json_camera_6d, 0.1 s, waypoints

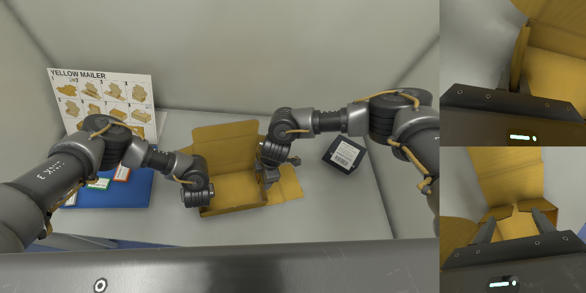R 158 111 797, -1 51 86, 18 85 -50, 76. L -82 171 830, -8 15 99, 98 -15 10, 13. Base. Camera 826, 0 -53 -85
{"right": {"position": [0.158, 0.111, 0.797], "rotation": [0.983, -0.156, 0.099, 0.185, 0.846, -0.500], "gripper": 0.076}, "left": {"position": [-0.082, 0.171, 0.830], "rotation": [-0.167, -0.976, 0.136, 0.983, -0.154, 0.101], "gripper": 0.013}, "base": [0.000, 0.000, 0.000]}

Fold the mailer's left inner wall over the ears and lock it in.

{"right": {"position": [0.160, 0.127, 0.806], "rotation": [0.983, -0.157, 0.095, 0.184, 0.838, -0.514], "gripper": 0.076}, "left": {"position": [-0.082, 0.177, 0.836], "rotation": [-0.170, -0.977, 0.127, 0.982, -0.157, 0.104], "gripper": 0.013}, "base": [0.000, 0.000, 0.000]}
